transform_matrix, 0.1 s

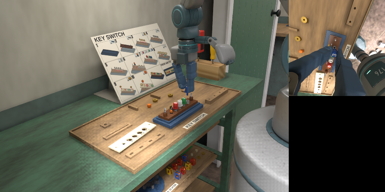R 461 18 101, -4 -2 -100, -92 -39 5, 14. Camera -243 485 442, 85 -35 -40, -41 -91 -6
matrix: 0.389 -0.920 -0.042 0.461 -0.921 -0.388 -0.024 0.018 0.006 0.048 -0.999 0.101; gripper: 0.014

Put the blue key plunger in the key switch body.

matrix: 0.389 -0.920 -0.042 0.461 -0.921 -0.388 -0.024 0.018 0.006 0.048 -0.999 0.096; gripper: 0.008
